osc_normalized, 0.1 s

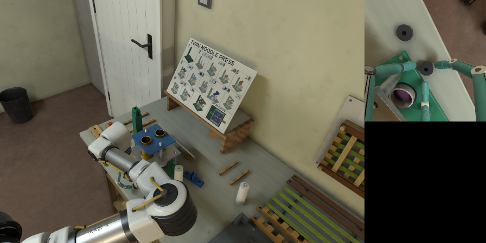R 577 -120 29, 16 -4 -99, -27 96 -8, 41, tips 0 -27 199, 23 13 199, -23 13 199. Base. Camera 114 -640 929, 64 42 -64, 58 -81 4

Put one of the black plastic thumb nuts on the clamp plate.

[-0.001, -0.001, -0.006, 0.000, 0.000, 0.000, 0.53, 0.000, 0.000, 0.000, 0.000, 0.000, 0.000, 0.000, 0.000, 0.000, 0.000, 0.000, 0.000]
